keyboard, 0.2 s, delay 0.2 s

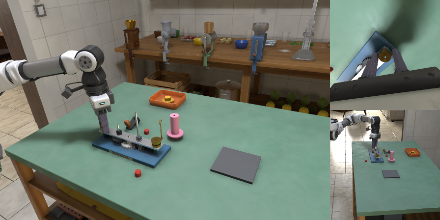R -222 403 659, 0 100 0, -43 0 90, 36. Base. Camera 458, -3 47 88, 100 6 0

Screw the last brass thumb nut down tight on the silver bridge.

> q24 x1
